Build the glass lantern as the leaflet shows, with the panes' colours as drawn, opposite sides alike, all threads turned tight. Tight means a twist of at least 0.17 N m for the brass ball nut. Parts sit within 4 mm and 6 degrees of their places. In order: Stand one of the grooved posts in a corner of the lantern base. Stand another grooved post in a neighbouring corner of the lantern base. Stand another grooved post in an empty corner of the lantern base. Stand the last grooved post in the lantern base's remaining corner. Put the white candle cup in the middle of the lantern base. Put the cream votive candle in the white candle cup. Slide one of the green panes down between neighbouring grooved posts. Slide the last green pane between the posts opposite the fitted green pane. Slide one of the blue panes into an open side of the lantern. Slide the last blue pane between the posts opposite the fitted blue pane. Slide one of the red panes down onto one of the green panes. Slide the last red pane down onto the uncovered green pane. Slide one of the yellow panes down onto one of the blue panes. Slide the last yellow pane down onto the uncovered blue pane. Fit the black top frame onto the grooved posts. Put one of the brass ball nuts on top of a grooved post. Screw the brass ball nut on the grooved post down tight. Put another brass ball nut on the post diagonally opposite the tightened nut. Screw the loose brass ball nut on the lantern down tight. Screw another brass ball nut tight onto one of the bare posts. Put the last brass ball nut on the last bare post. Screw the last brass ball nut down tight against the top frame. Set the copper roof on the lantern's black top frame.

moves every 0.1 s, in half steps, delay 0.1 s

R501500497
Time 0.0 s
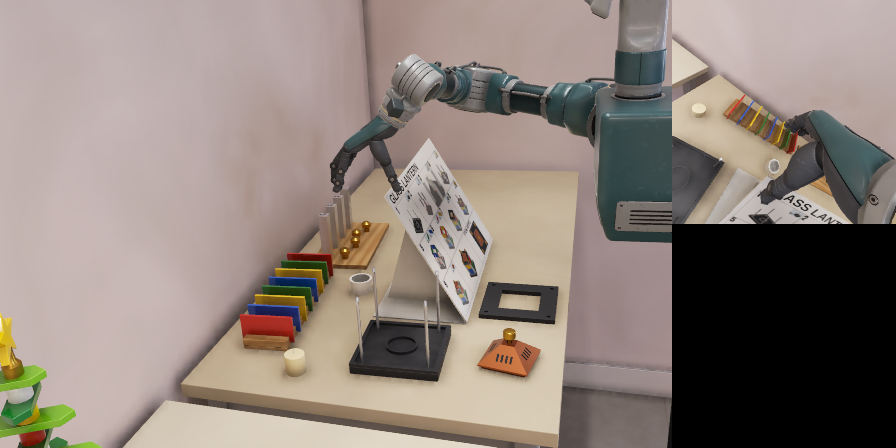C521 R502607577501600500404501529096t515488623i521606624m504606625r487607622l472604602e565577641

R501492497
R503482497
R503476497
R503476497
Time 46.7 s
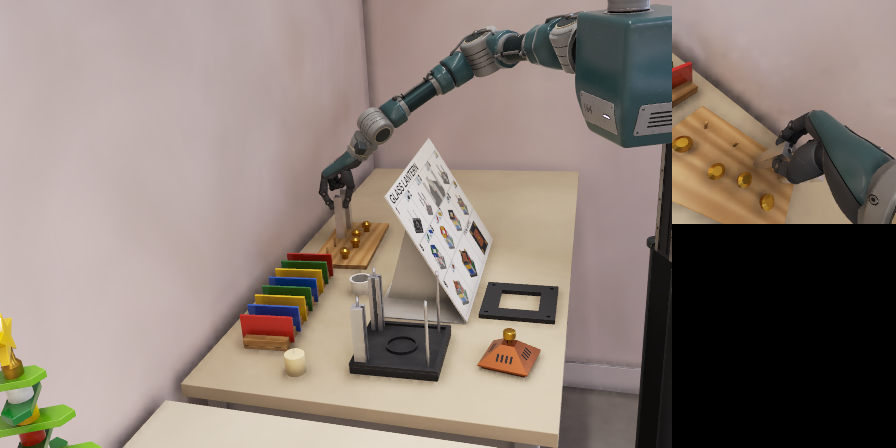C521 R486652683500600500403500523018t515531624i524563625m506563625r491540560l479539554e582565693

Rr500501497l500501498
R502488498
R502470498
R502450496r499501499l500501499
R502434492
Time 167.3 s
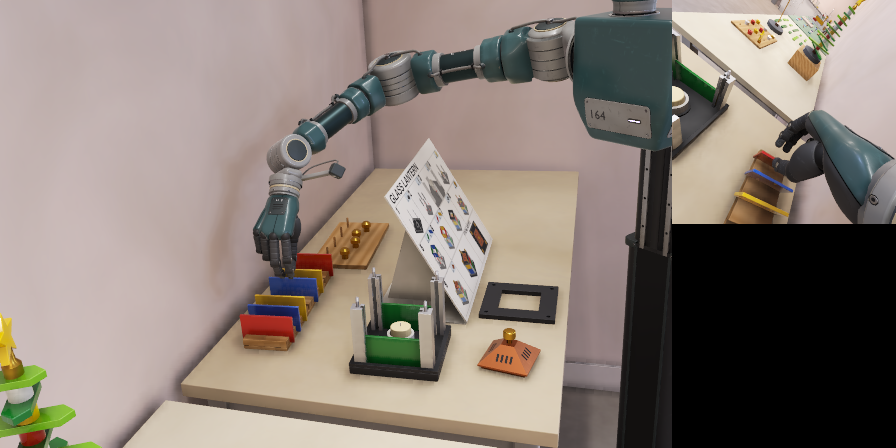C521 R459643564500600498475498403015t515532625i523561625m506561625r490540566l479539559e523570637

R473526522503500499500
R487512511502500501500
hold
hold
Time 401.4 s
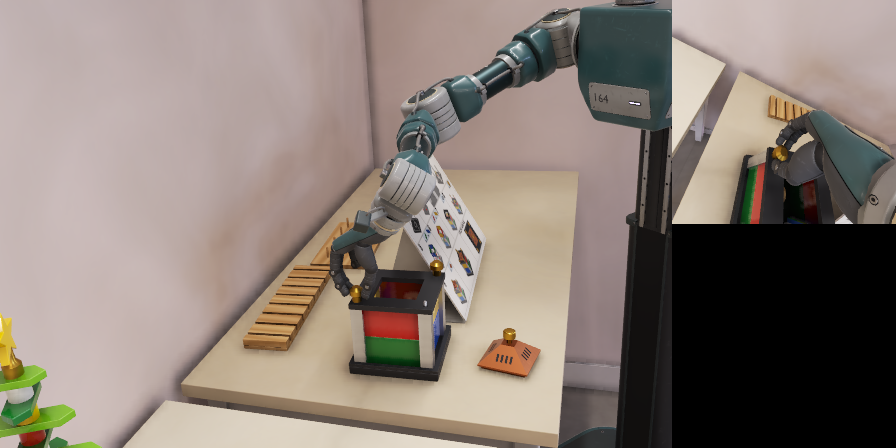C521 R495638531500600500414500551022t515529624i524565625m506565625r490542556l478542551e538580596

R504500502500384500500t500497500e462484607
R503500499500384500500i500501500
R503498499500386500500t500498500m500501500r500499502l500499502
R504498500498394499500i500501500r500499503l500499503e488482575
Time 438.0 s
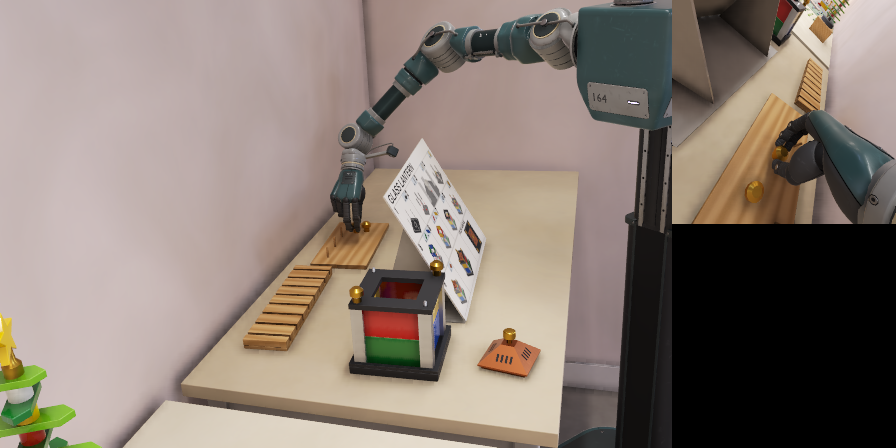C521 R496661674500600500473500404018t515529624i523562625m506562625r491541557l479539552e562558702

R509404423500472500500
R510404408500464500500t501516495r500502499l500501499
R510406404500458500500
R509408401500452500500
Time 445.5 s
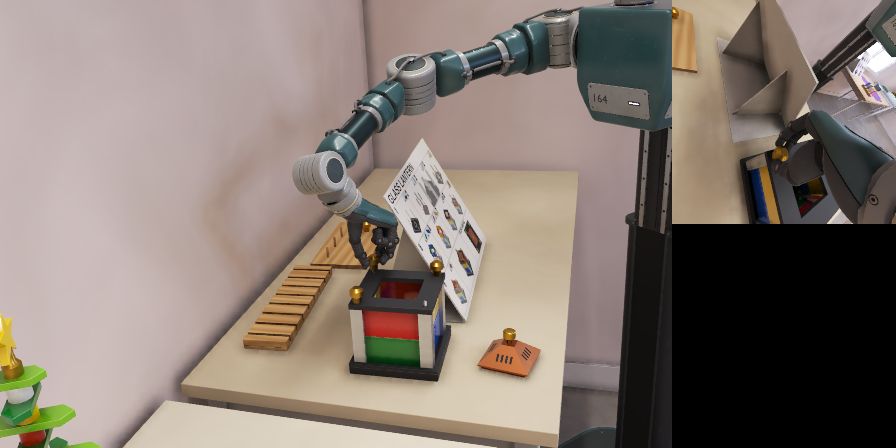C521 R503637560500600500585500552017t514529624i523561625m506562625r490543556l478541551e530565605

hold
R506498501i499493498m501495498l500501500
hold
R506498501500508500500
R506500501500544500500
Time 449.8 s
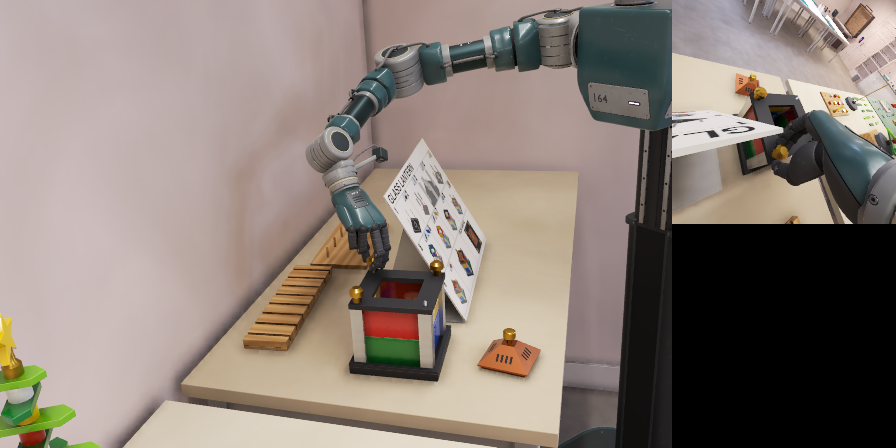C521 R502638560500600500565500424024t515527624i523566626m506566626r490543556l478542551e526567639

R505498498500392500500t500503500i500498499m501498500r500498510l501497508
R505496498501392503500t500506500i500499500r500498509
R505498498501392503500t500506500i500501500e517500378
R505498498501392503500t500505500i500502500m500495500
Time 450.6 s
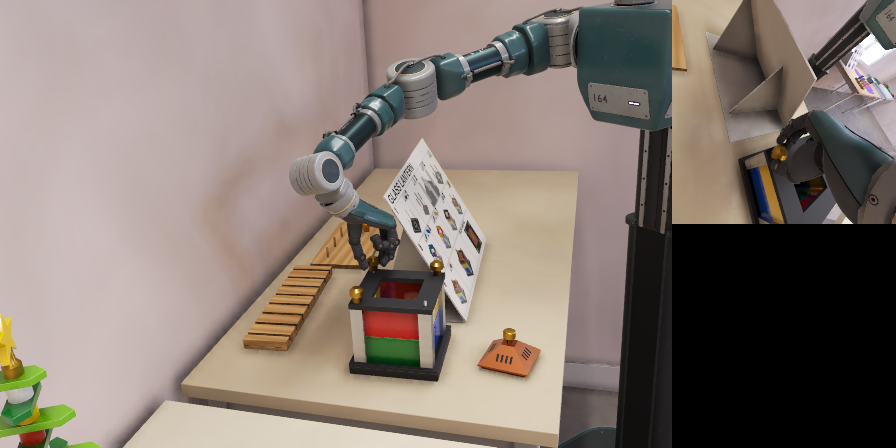C521 R503637559501600500586499551019t516530625i523565625m506563625r490540565l479539558e531567604

Rt501522492m500491496r500500497l501501497
R505496503501502503500i499491498m500491497r500500497l501500498
R504498502501536503500r500500497l500500498e497500510
R503498504501578503500t501522492r500500497l500500498
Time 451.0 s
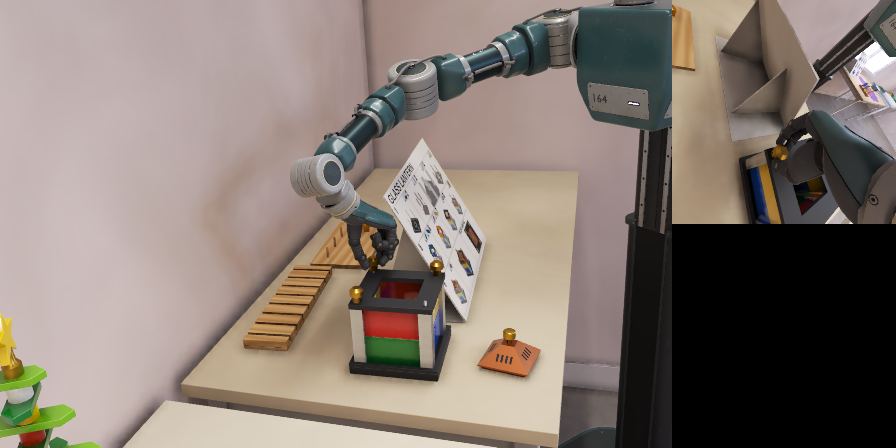C521 R503638559501600500587499549017t516531624i524564625m506561624r490540561l479539555e530567605

R502498505502602501500r500500497l500500498
R503498504500608500500e480504594
R503498504500608500500t504523492r500501498l500501498
R503498504500608500500
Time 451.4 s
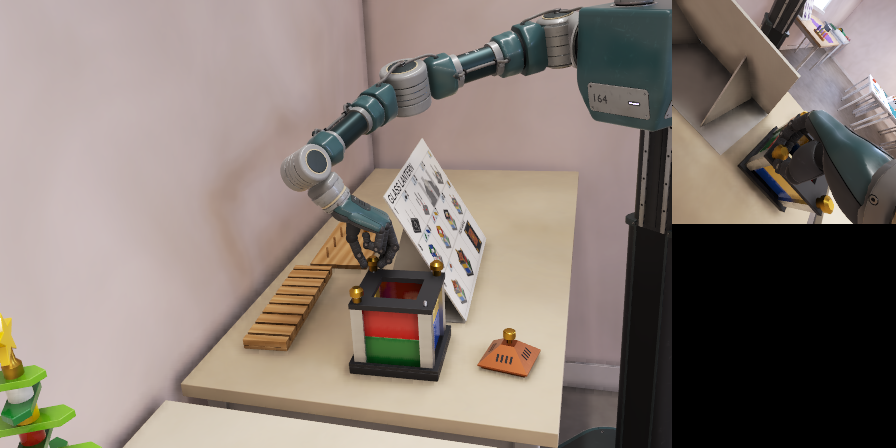C521 R503638560500600500599500489017t513531624i524563625m506562625r491540558l479539553e527567618

R504498502500610500500e498492616
R504498502500610500500t505522492r499501499l500501499
R504498502500606500500
R502498501500602500500t505521493e509470577
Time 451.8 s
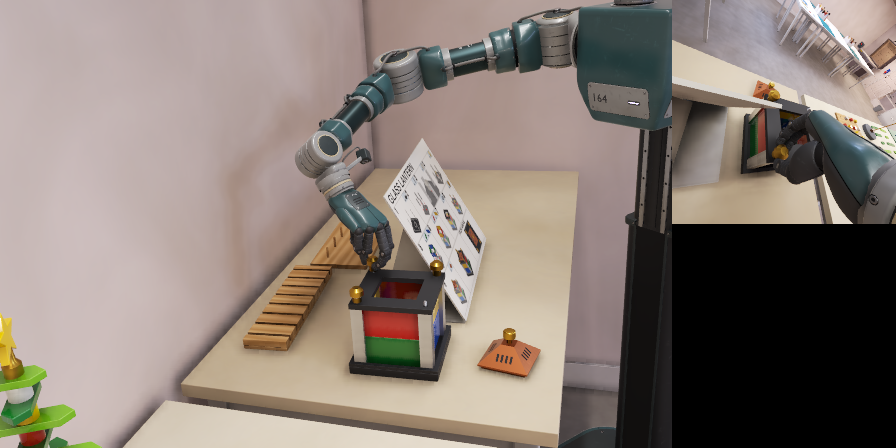C521 R502638560500600501563500422017t513531624i524564625m506562625r490541557l479541551e527566642

R504496500497576501500t502510497i499496499m500495498
R504496500497540501500t499500500i500499500m500500501r501500500l500499500
R503498499500488500500t499499500i500501500m500501500e503518499
R503498499502438501500t500498500i500501500m500501500
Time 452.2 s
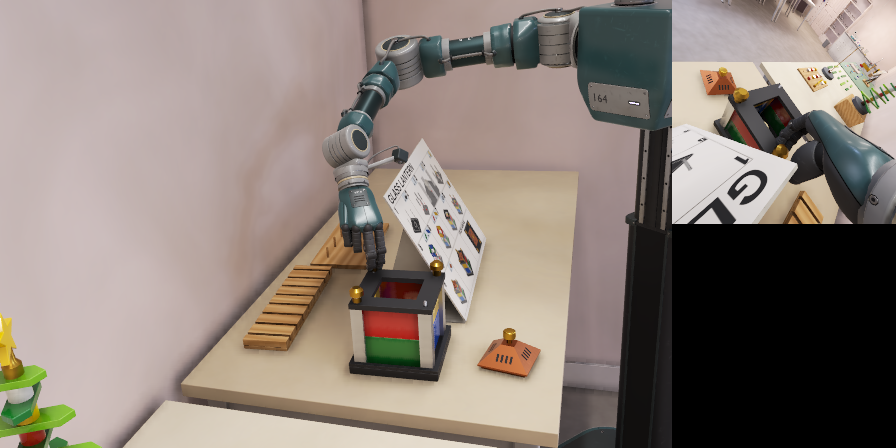C521 R502638560500600500516500401019t514530624i524565625m506564626r490541556l478541551e528562652

R503500499500406500500t500498500i500501500m500502499
R504498500500394500500t500497500i500502500m500503500
R504498500499392502500t500497500i500503500m500504500
R505498498499392502500t500497500e500504380
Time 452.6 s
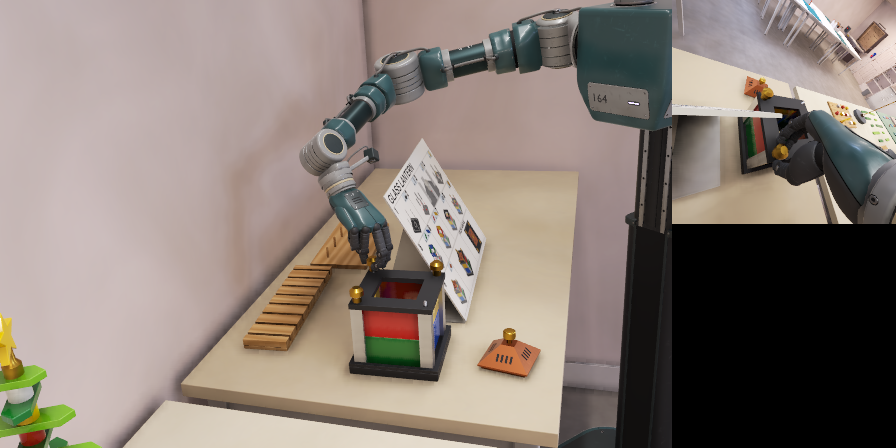C521 R502638560500600500567500426024t514528624i524567625m506566625r491541556l478540551e527568641

R505500498502392501500t502505500i500495500m500495500r499499510l501499509
R505498498502392501500i500495500m500495500
R504498500503392504500t501505500i499495500m500495500
R504496500503392504500t500499500i499495500m500495500e522486406
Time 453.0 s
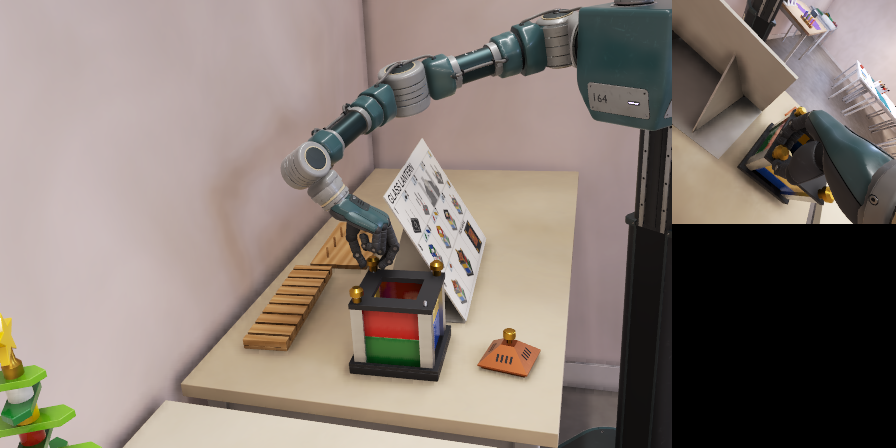C521 R503638560501600499600499506021t516529625i524565625m506564625r490540565l479539559e529569612

R504496500504414502500t499501500i500499500m500499500
R502496501502456501500t500511497i500496498m500497498r500500499l500500499
Rt501520494i499492497m500495497r500500497l500500497
R501498503501500503500t502525491i498489496m500491495
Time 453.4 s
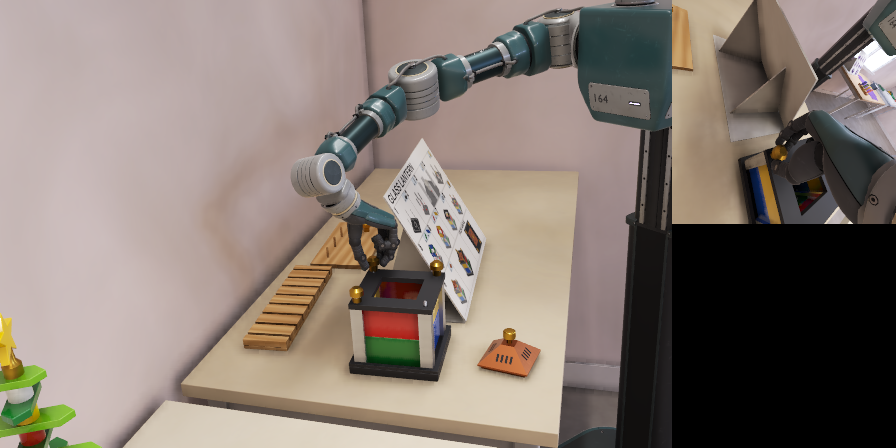C521 R503637559501600500586499552019t515529625i524564626m506562625r490540566l479539559e531567604

Rt503523492m500491496r500500497l501500497
Ri498489497m500490496r500500497
R504498502502524501500r500500497l501501498
R503498504502566501500r500500497l500501498
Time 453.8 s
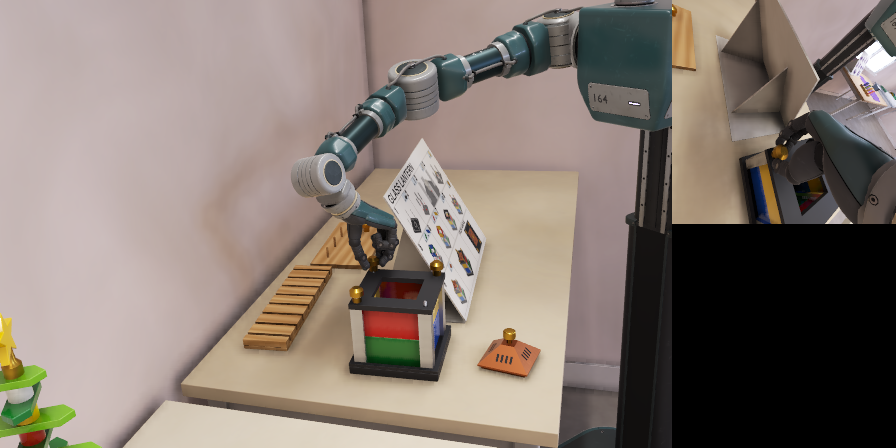C521 R503638559500600500586500550017t515531624i524563625m506562625r490540562l479539555e531567605

R501498503500596500500e485508562
R501498503500606500500t504523492r500501497l500500498
R503498504500606500500
R503498504500608500500t505522492i498489496r500501498l500501498e490502619
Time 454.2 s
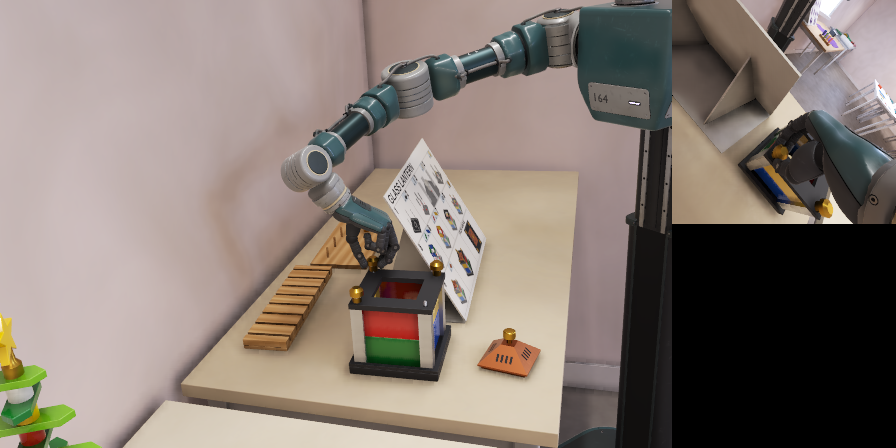C521 R503638560500600501600500495017t514531624i524563625m506562625r490541559l479540553e528569616

R503498504499608502500
R503498504497608501500e501490614
R503498504498608499500t505522492r500501499
R504498502498606499500
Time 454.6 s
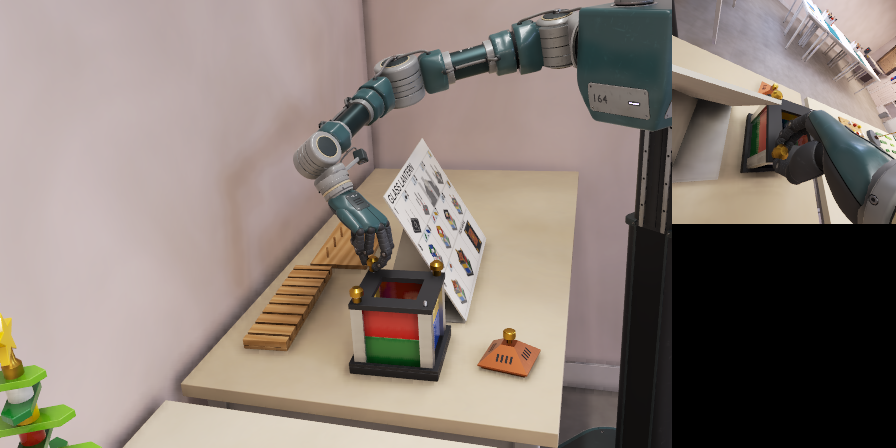C521 R502638560500600501559501420017t514531624i524564625m506562625r490541557l478541551e527567646

R504496500498586499500t503512497i499493498m500494498e509466561
R504496500497546501500t500501500i500499500m500499500r500499500
R503498499499498502500t499499500i500501500m500501500
R503498499501446503500t500499500m500501500e498534470
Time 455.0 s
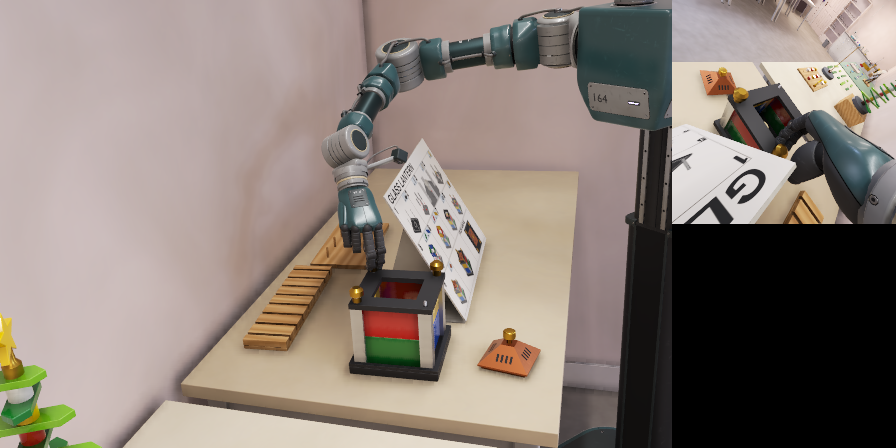C521 R502638560500600500515500401018t515531624i524565625m506563625r490542556l478541551e528562653

R503498499502410501500t500498500i499501500m500502500
R505500498501396498500t500497500i500501500
R505500498500392500500t500495500i500503499m500504499r500500503l500499502e492514390
R505498498499392502500i500503499m500504499r500499504l500498505
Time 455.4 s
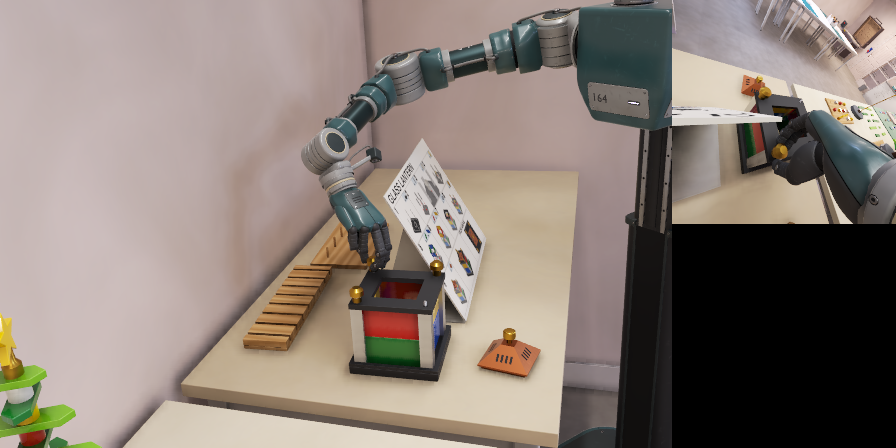C521 R502638560500600500564500423023t514528624i524567626m506566626r490541557l478541551e527569642

R505496498501392503500t501505500i499495500m500495500r500499509l501498508
R504498500502392501500t501506500i500496500m500496500
R504498500502392501500i500496500m500496500e518492379
R504498500504392502500t500499500i500495500m500501500
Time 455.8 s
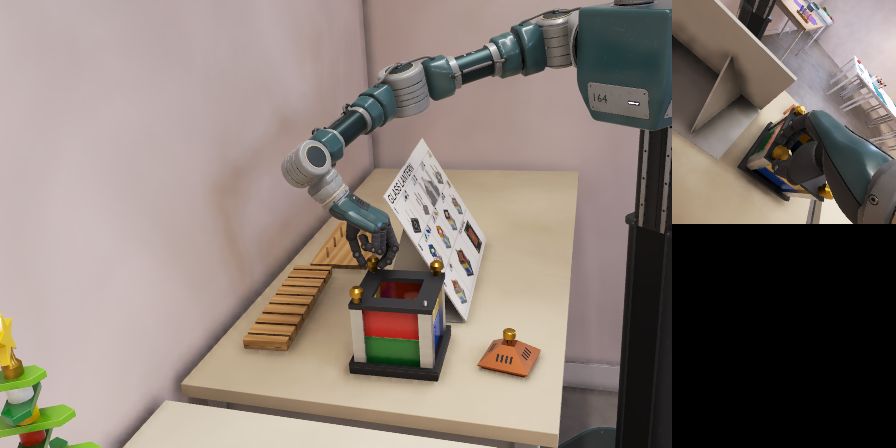C521 R503638560501600499600499502021t515529625i524565625m506565625r490540566l479539559e529569612

R503496499503408504500m500501500
R504498500503448504500t500503499i499500500m500499500
Rt501513496i499496498m500494498r500501498l500500498
R501498503502498501500t502521494i499492497m500491497r500500497l500500497
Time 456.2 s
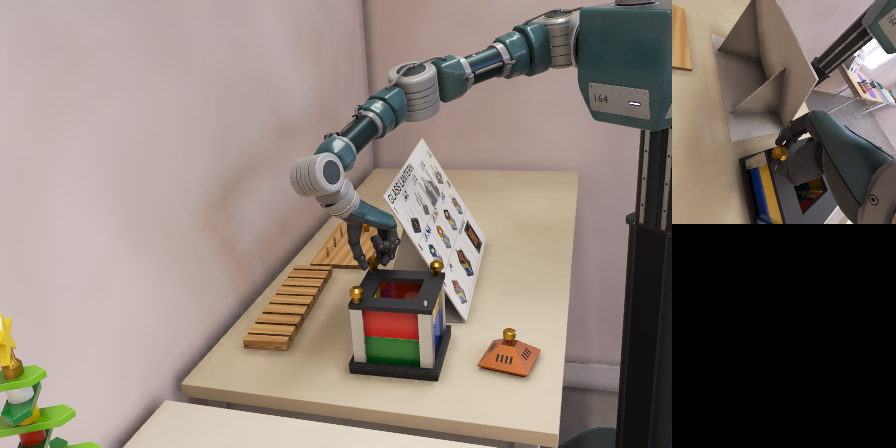C521 R503638560501600500586500552021t515529624i524564626m506565625r490540566l479539560e531568604

R502498501t502520494i499491497m500492497
Rt502520493m499491496r500500497l501500497
Rt502518494i498491497r500500497
Rt502514496i499493498m500493498r500500497l501501498
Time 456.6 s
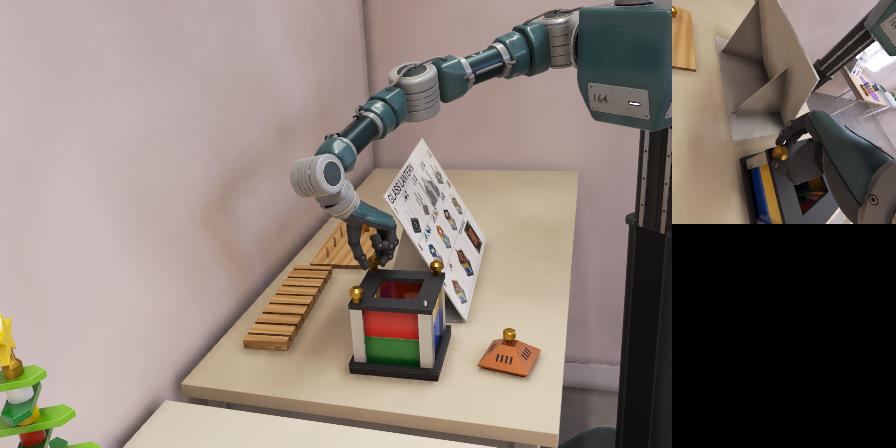C521 R502638560501600500586499552017t515531624i524564625m506563625r491540562l479539556e531568604

R504498502499502502500i499493498r500500497l500500498
R504498502499534502500l500500498
R504498502500576500500t502516495m500493497r499501497l500500498e490506540
R504498502500602500500t502518494i498492497m499492496l500501498
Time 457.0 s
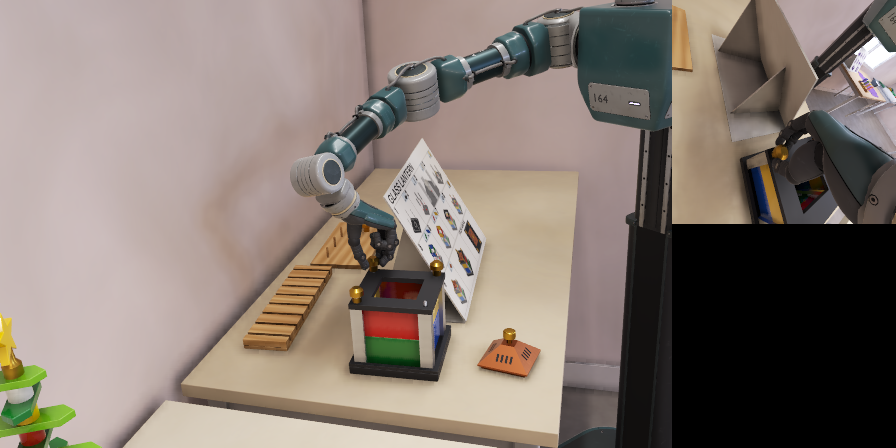C521 R503638560500600500593500536018t515531624i524564625m506563625r491540559l479539553e530569608

R504498502500608500500t503520493i498490497m499490496
R504498502498608499500t503521493r500501499l500501499e483504606
R504498502498608499500l500501499
R502498501498608499500m500490496r500501499
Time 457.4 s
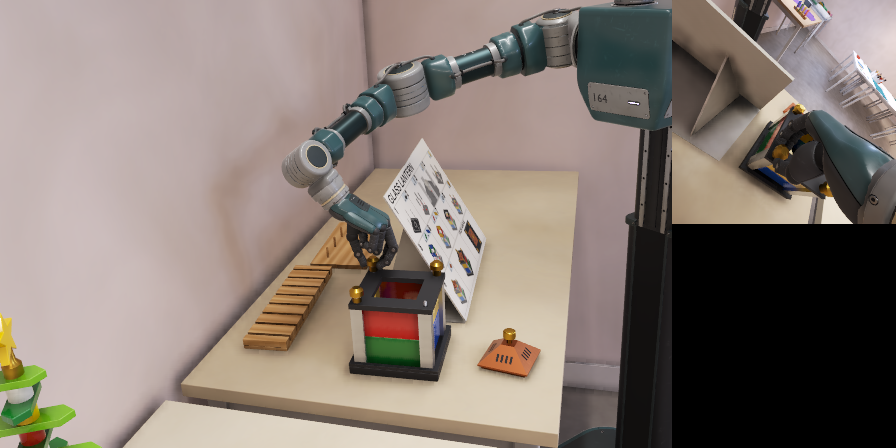C521 R502638560500600501595500470017t514532624i524564625m506563625r490541557l479541552e527569624

R503498499498608499500e506494609
R503498499498606499500
R503498499497604501500t503518494m500491496r500501500e512470585
R503496499497574501500t501508498i499495499m500496499
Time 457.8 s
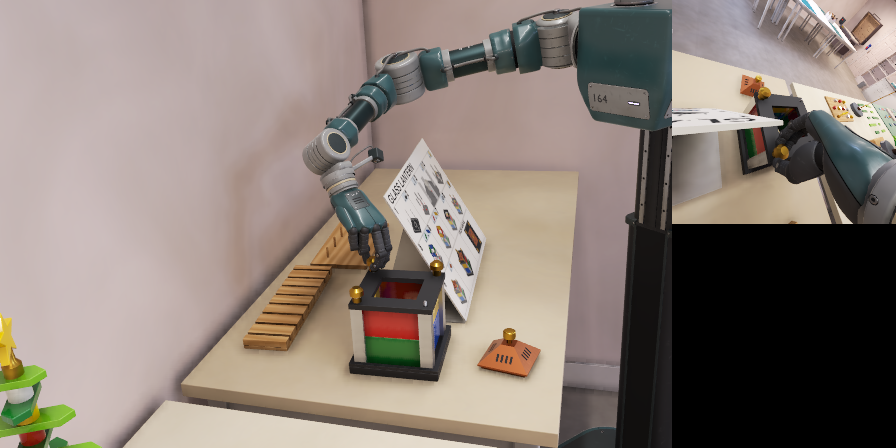C521 R502638560501600501538501407017t515532624i524564625m506563625r490542556l478541551e528566651

R503496499497534501500t499500500i500501500m500501500r500499500
R501498498500482500500t500499500m500501500r500499500
R501498498502436501500t500499500i500502500m500502500
R504500497500408500500t500498500i500501500m500502500
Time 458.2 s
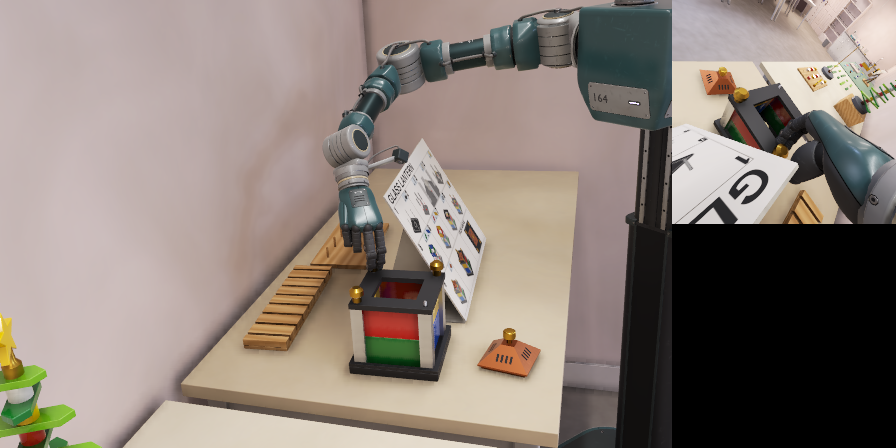C521 R502638560500600501528501404021t515530624i524567626m506565625r490541556l478541551e528566650

R505500498500396500500t500496500i500503500m500503500
R505498498500392500500
R505498498500392500500t500497500r500500501l500500501
R505498498502392501500t500505500i499494500m500495500r500499510l501498509e508496373
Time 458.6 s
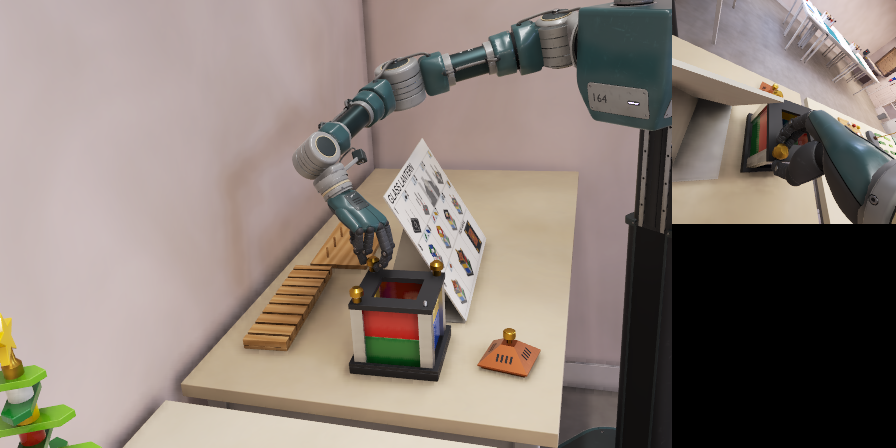C521 R502638560500600500581500441027t515527624i524569626m506568625r490541556l478541551e527570635

R505498498501392503500t500505500
R505496498501392503500t500505500i500493500m500495500
R504498500504392502500t500501500i500498500m500499500
R504498500504416502500t501509497i499495498m500497498r500500499l500500499e518488431
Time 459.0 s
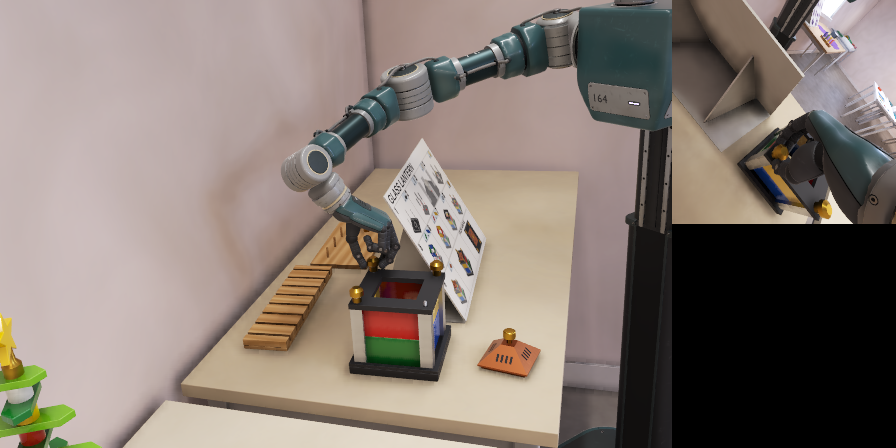C521 R503638560501600499597500525020t515529625i524564626m506564626r490540566l479539560e530569608

R504498500504458502500t502518494i498491497m500493497r500500497l500500497
R502498501502488501500t502523492i498488496m500491496
Rr500500497l501500497
Ri498488496m500491496r500500497
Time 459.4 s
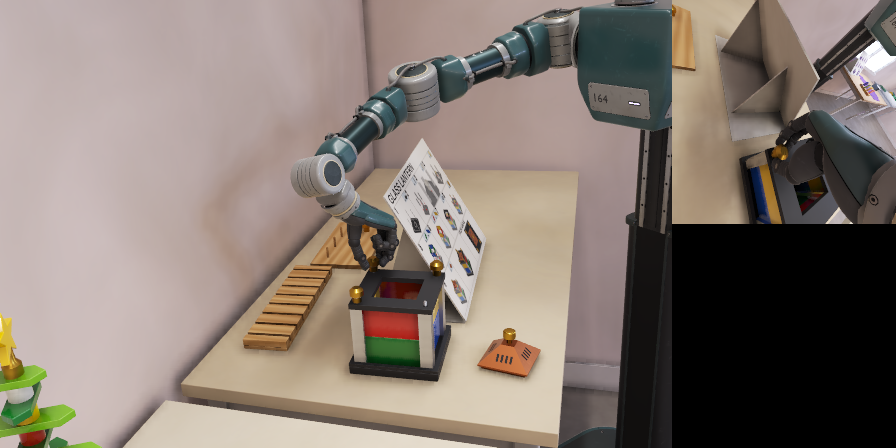C521 R503638559501600500586499552017t516531624i524564626m506562625r490540564l479539557e531568604

Rr500500497l501501498
R504498502501522503500r500500497l500500498
R504498502501564503500
R503498504500596500500r500501497l500500498
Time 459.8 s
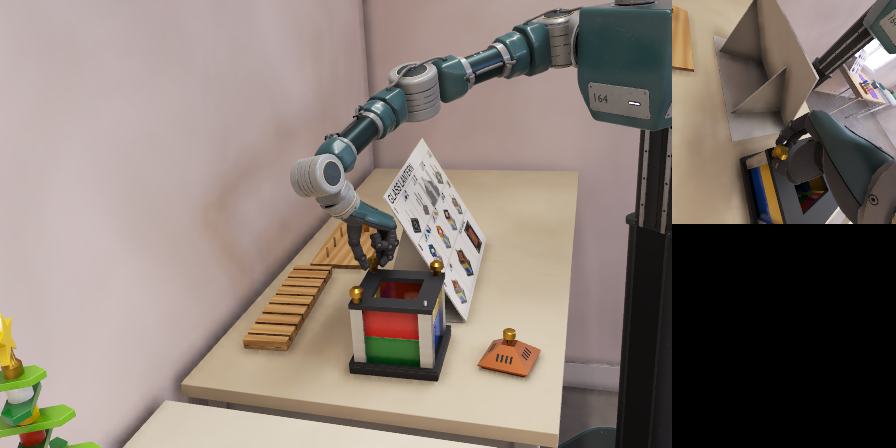C521 R503638559500600500591500541017t515531624i524564626m506562625r490540560l479540554e530569607

R503498504498606499500e480508589
R503496504498608499500
R504496502498608499500r499501498l500501499
R502498501498608499500e497500614
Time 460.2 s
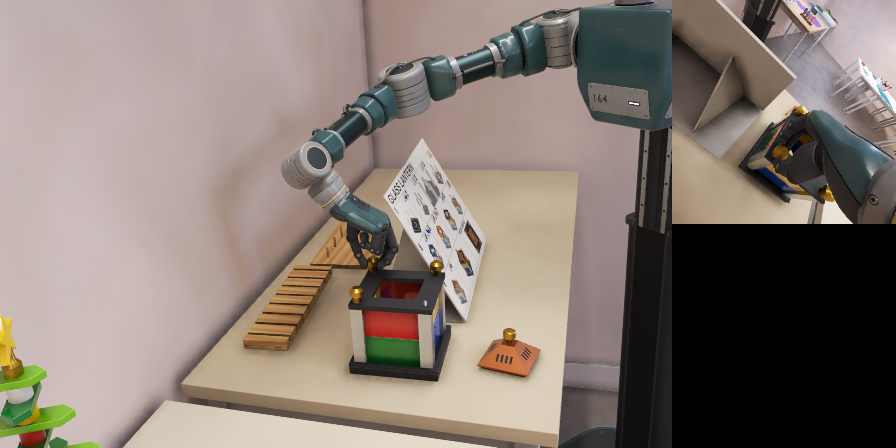C521 R502638560500600501597500475017t513531624i524564625m506563625r491541558l479540553e527570623

R502496501500608500500
R502496501500606500500r500502499l500501499
R502498501497604501500e513478592
R503496499497584501500t502512496i499493498m500494498r500501500
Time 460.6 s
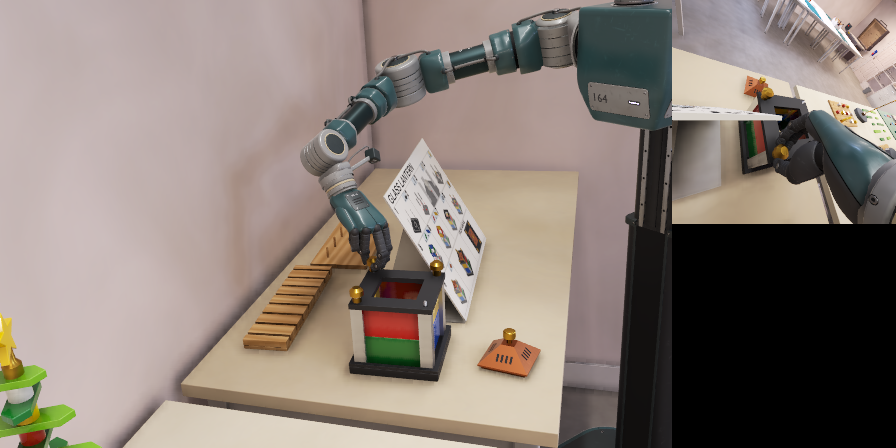C521 R502638560500600501543501410017t514532624i524564626m506563625r490543556l478541551e528568650

R503496499497548501500t500501500i500499500m500499500r500499500l500499501e503476529
R503496499497500501500t500499500i500501500m500501500
R503496499499448502500t500499500i500502500m500502500r500499500e499532472
R503500499502414501500t500498500i499502500m500502500
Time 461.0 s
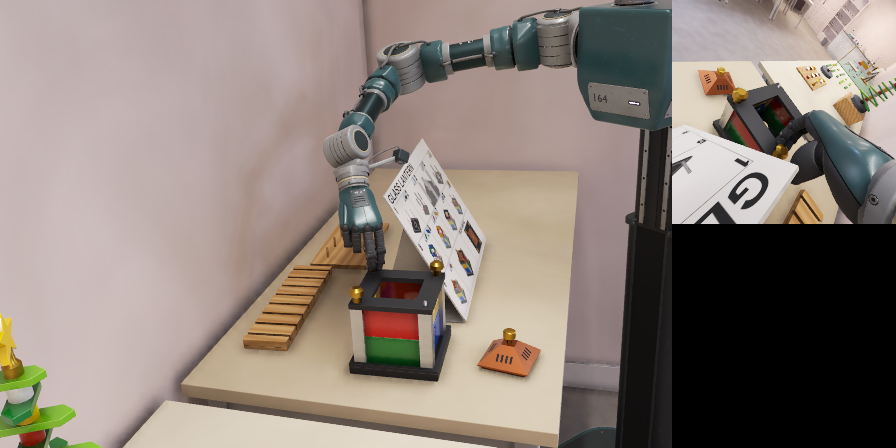C521 R502638560500600500523500403021t514530624i524566626m506565625r490542556l478541552e529567652

R503502499502398501500t500497500i499501500m500502500
R504500497500392500500t500496500i500503500m500504500e490510386
R505498498500392500500i500503499m500503499
R505496498502392501500t501505500i500494499m500496500r500498510l501499508
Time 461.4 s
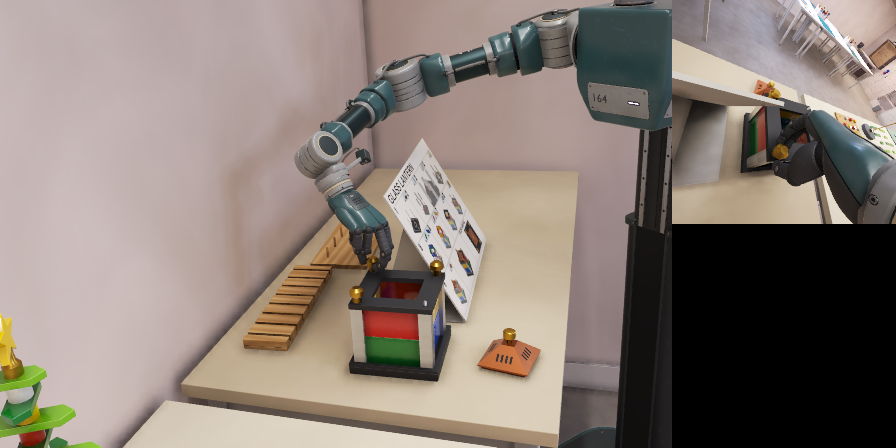C521 R502638560500600500583500444027t514526624i523569626m506569625r490542556l478541552e527571631

R505498498502392501500t501505500i500494499m500496500
R505498498501392503500t501505500i500495500m500496500e516488382
R504498500501392503500t501499500i500501500m500495500
R504496500503404504500
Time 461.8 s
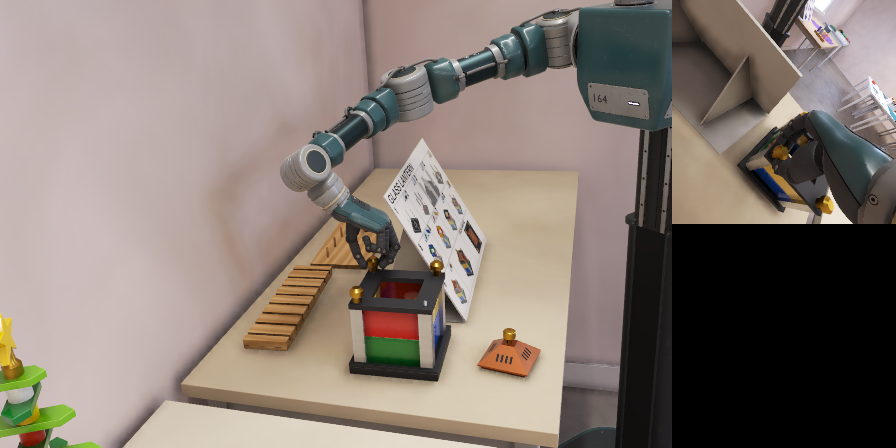C521 R503638560501600499598500520021t515529625i524565625m506565625r490540566l479539560e530569609

R504498500504444502500t500506498i500497499m500499499
Rt501516496i499493499m500497498r500500498l500500498
Rt501520494i499491498m500494497r500500497
Rt501517495m500495498r500500497l501500497
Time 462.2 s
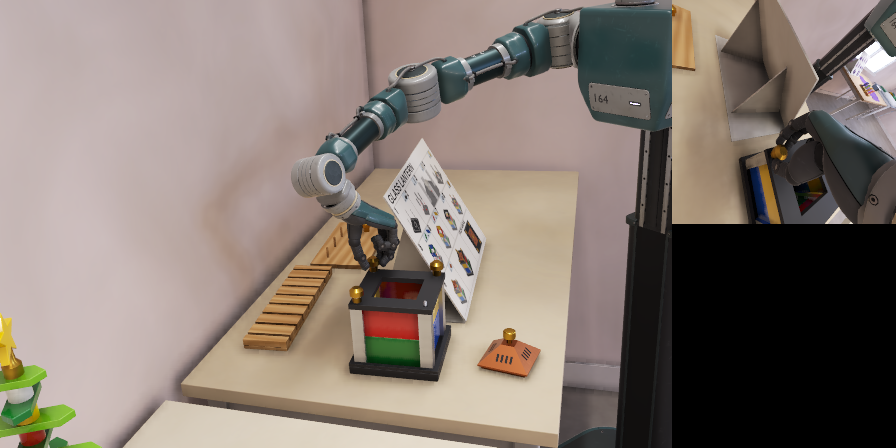C521 R503638559501600500586499552019t515530624i524564625m506563625r490540566l479540559e531569604

R504498502501512503500t502519494i499491497m499493497r500500497
R504498502501552503500t503521493i498490497m499492497r500500497l501501498
R503500504500590500500r500500497l500500498e487510554
R503500504498604499500i498490497r500500497l500500498
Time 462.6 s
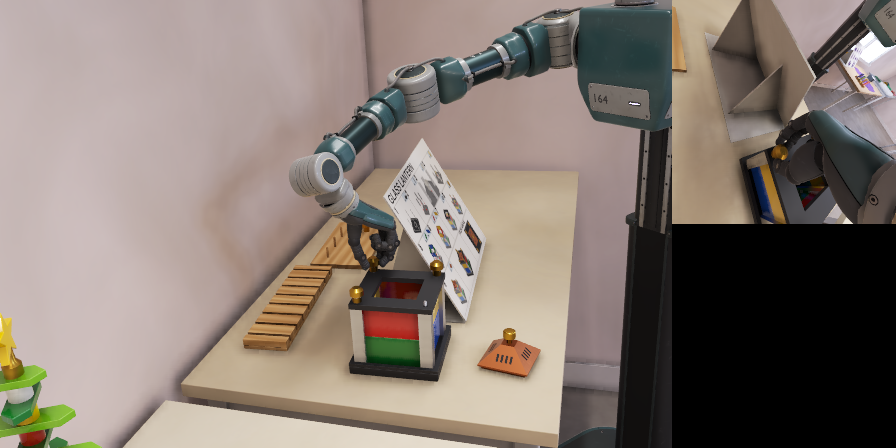C521 R503638559500600500596500529017t514531624i523564625m506562624r490540561l479540556e530570610

R503498504500608500500l500500498
R504498502500608500500r500501497l500501498e487506611
R504498502500608500500
R504498502498608499500t505521493i499489497l500501498
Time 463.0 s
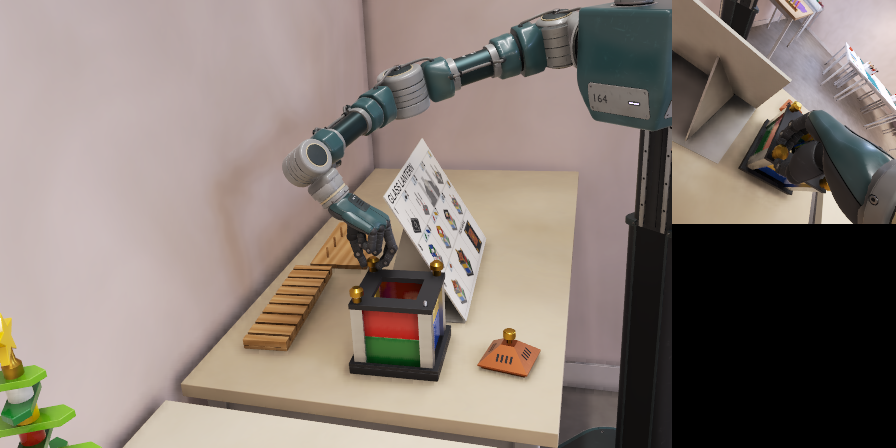C521 R502638560500600501593500463017t513532624i523564625m506563625r490540558l479540553e527571627

R504498502498608499500e509492608
R504498502498606499500m500492496r499501499
R504498500497596501500t504514495i498492497m500494497e509468573
R504498500497560501500t501504499i499497499m500498499r500500501
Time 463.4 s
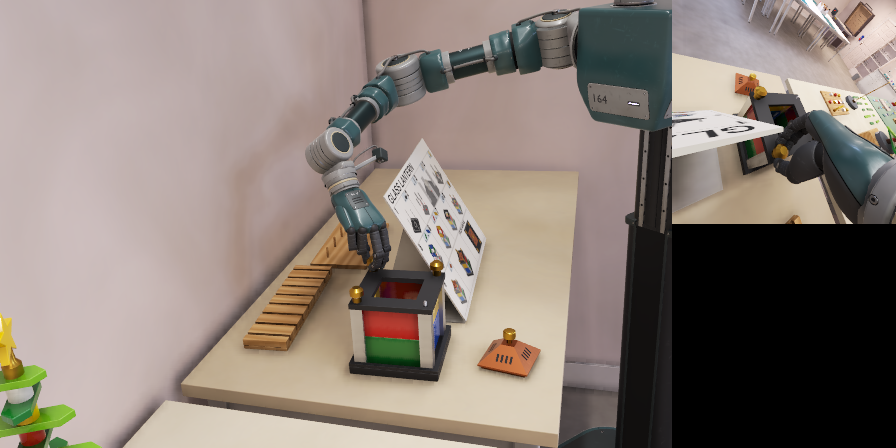C521 R502638560500600501540501408016t514532624i524564625m506563625r490541557l478541551e528569649

R504498497497514501500t500499500i499500500m500501500r501499501
R504498497500462500500t500498500i500501500m500501500e499526477
R503498499502424501500t500498500i500502500m500502500
R503500499500402500500t500498500i500502500m500502500
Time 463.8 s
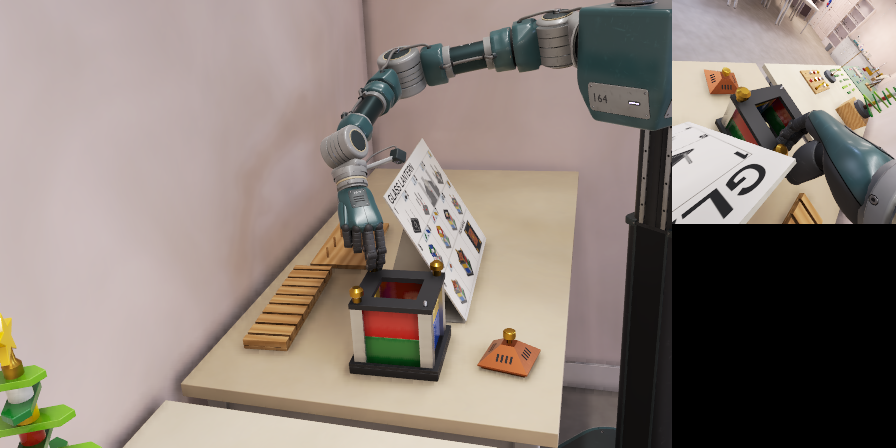C521 R502638560500600500527500404021t514530624i524566626m506564625r491540557l478541551e529568652

R504500497500394500500t500496500i500503500m500504500
R505500498499392502500l500500501e492504381
R505498498501392503500t501502501i500497500m501499501r499500509l501498508
R505496498501392503500t501505501i500494500m501496501
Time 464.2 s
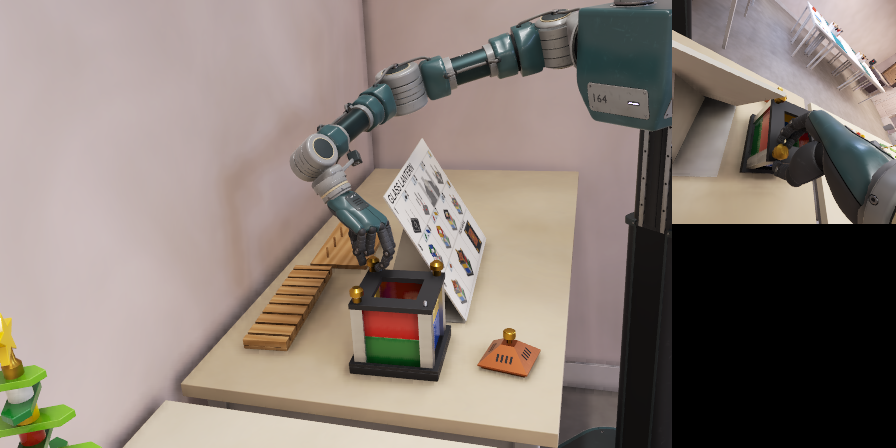C521 R502638560500600499585499447028t514526624i524570626m505569625r491540557l478541552e527572633

R505498498502392501500t501505500i500494500m501495500l500499506
R505498498504392502500t501502500i500494500m500494500e522486389
R505498498503396504500i500494499m500494499
R503496499503432504500t500510498i499496499m500498499r500500499l500500499
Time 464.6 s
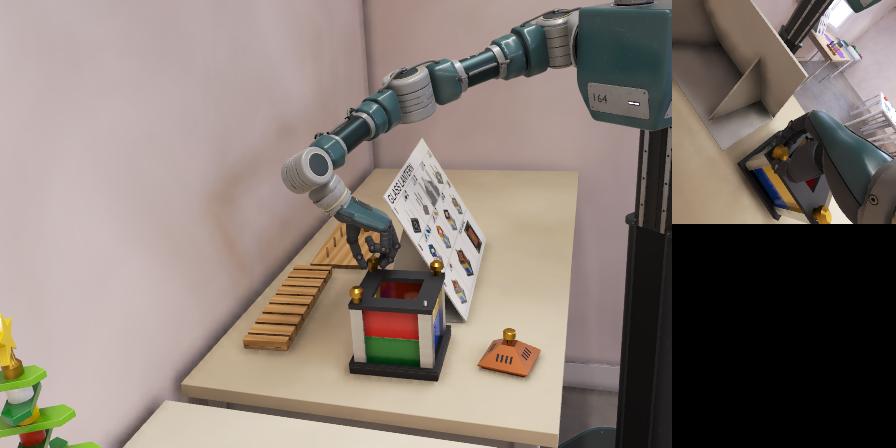C521 R503638559501600499595499533020t515528625i524564626m506563626r490540566l478539560e531570606

R502496501502472501500t501519494i498492497m500496497r500500497l500500497
R501498503502494501500t502527490i497488495m499493496l501500497
Ri498487495m499492496r500500497l501501497
R504496502501506503500t503523491r500500497
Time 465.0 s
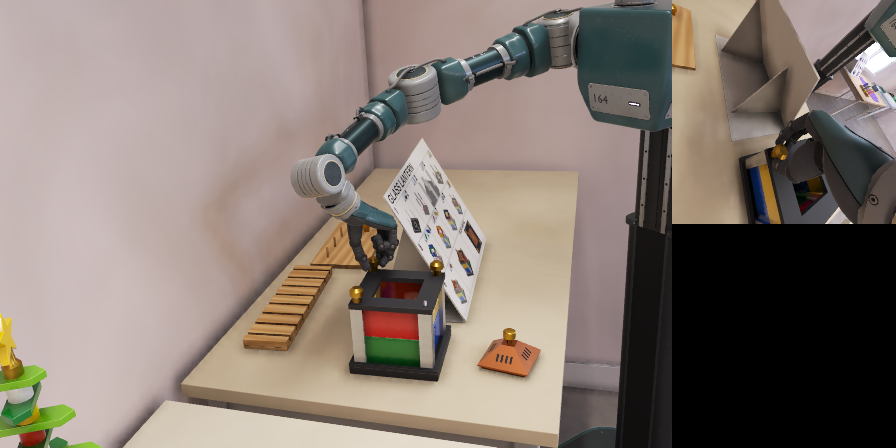C521 R503638559501600500585499552017t514531625i524564626m506562625r490540563l479539557e531569604

R503496504501540503500r500500497l500500498
R503498504502580501500r500500497l500500498
R503496504500602500500e483508572
R503496504500608500500t505523492r500501497l500501498
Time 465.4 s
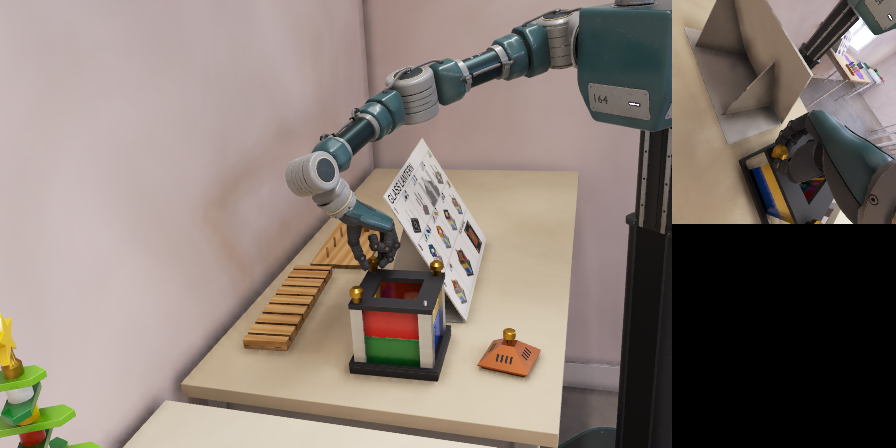C521 R503638559500600501599500516016t513532624i524563625m506562624r490540560l479540554e529571613

R503496504500608500500
R503496504500608500500e495508617
R503496504499608502500t506523492i497487496m500492497r500501498l500501498
R504496502497608501500e507492612
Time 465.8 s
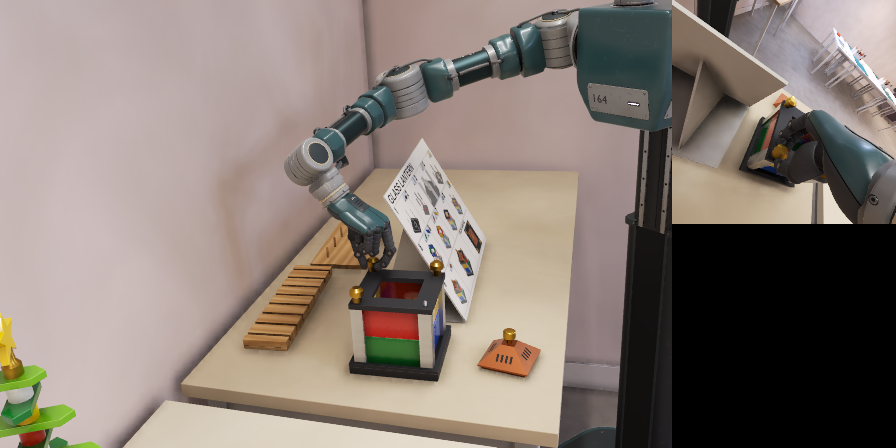C521 R502638560500600501582501442016t512532624i524564625m506562624r490541557l478541552e527572637

R504496502498608499500
R504496502498602499500t505519494i498488496m500493498r500501500e511472583
R504496500497570501500t502508498i499494499m500497499
R504496500497530501500t499500500i500500499m500500499r500500501
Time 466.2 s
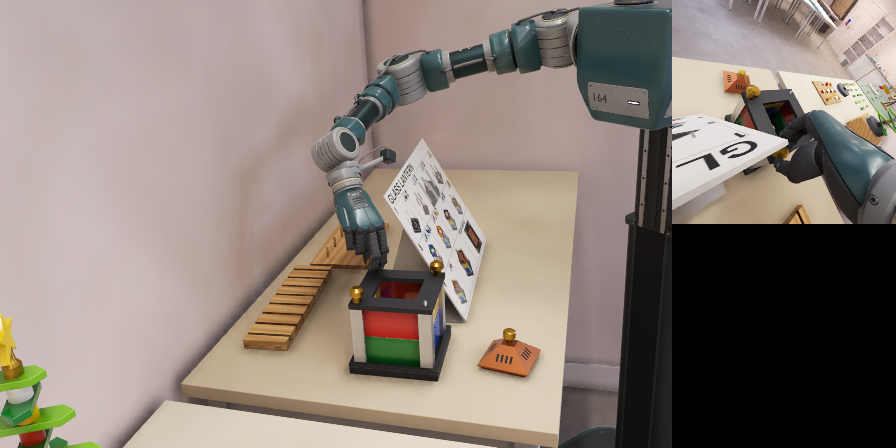C521 R502638560500600501522501402016t513532624i524565626m506563625r490542556l478542551e529568654

R504496497500478500500t500499500i500501500m500501500r500499500
R503498499502432501500t500498500i500501500m500501500
R504498497500406500500t500497500i500501500m500502500
R505500498500396500500t500495500i499503500m500504500r500500501l500500501
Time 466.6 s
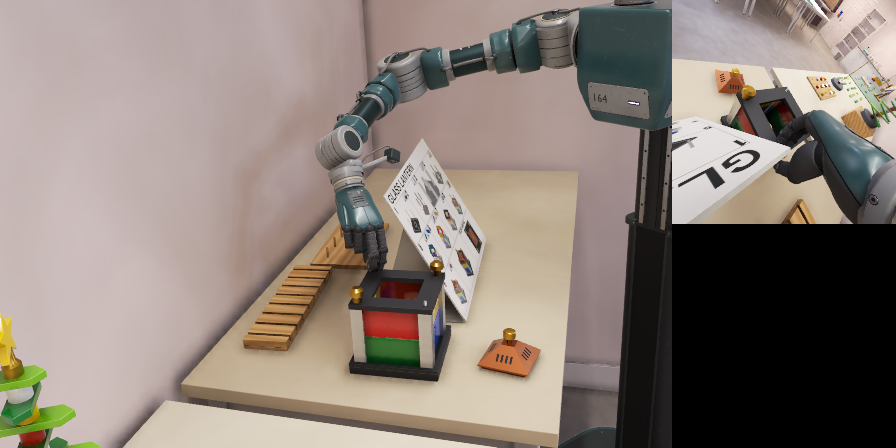C521 R502638560500600501537501407020t513530624i524567626m505565625r490541556l478542551e529570650

R505500498500392500500t501495500i499504499m501506500r500498503l500498504
R505498498500392500500t502499500i500499499m501501500r500499506l501497508
R505498498501392503500t502506500i500494500m501496501r500499508l501498507
R505498498501392503500i500496500m500496500e514486379
